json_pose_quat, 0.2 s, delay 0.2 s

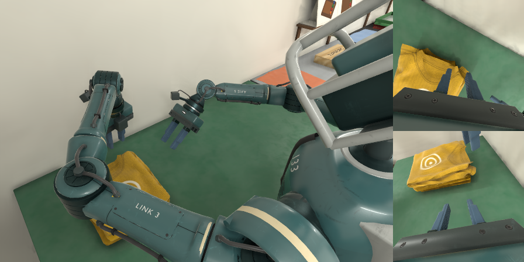R 546 54 75, 0 76 -65, 100 0 -1, 40. L 610 205 123, 17 3 -98, 22 -98 1, 33. Base. Camera -24 410 638, 61 -50 -62, -65 -76 -1
{"right": {"position": [0.546, 0.054, 0.075], "rotation": [0.298, -0.643, -0.640, -0.295], "gripper": 0.040}, "left": {"position": [0.610, 0.205, 0.123], "rotation": [0.005, -0.990, -0.110, -0.087], "gripper": 0.033}, "base": [0.000, 0.000, 0.000]}

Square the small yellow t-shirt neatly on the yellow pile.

{"right": {"position": [0.545, 0.055, 0.075]}, "left": {"position": [0.618, 0.195, 0.111], "rotation": [-0.001, -0.994, -0.029, -0.101]}}
